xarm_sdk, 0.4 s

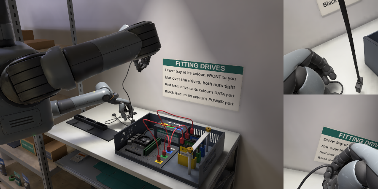R 626 171 375, 7 33 -94, 99 7 10, 1, tips 17 38 123, 24 57 125, 6 56 124, -14 43 56. L 601 275 67, 10 -30 -95, -95 -31 0, 26, tips 16 -25 124, 25 -68 125, 6 -68 124, -13 -40 67. Base. Camera 10 -790 636, 51 79 -34, 83 -55 -3
right.set_servo_cartesian([626.1, 171.5, 374.8, 174.2, -18.9, 95.7])
right.set_gripper_position(12)
right.move_thumb(17.2, 38.5, 122.8)
right.move_index(24.3, 56.6, 124.7)
right.move_middle(5.6, 56.0, 124.2)
right.move_ring(-13.6, 42.9, 56.4)
left.set_servo_cartesian([601.1, 274.8, 66.6, 180.0, -18.4, -71.7])
left.set_gripper_position(232)
left.move_thumb(16.5, -25.2, 123.9)
left.move_index(25.4, -67.7, 124.9)
left.move_middle(5.6, -68.0, 124.4)
left.move_ring(-13.1, -40.2, 67.0)
base.move(0.0, 0.0, 0.0)

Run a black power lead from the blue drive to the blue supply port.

right.set_servo_cartesian([625.1, 175.9, 374.6, 174.2, -18.9, 91.5])
right.set_gripper_position(0)
right.move_thumb(25.2, 81.5, 95.8)
right.move_index(22.4, 28.6, 108.7)
right.move_middle(5.6, 33.0, 109.8)
right.move_ring(-13.5, 43.0, 56.5)
left.set_servo_cartesian([608.7, 270.2, 61.4, 179.7, -18.6, -67.1])
left.set_gripper_position(229)
left.move_thumb(16.6, -25.3, 123.9)
left.move_index(25.5, -66.8, 124.4)
left.move_middle(5.6, -67.6, 124.1)
left.move_ring(-13.1, -40.3, 67.0)
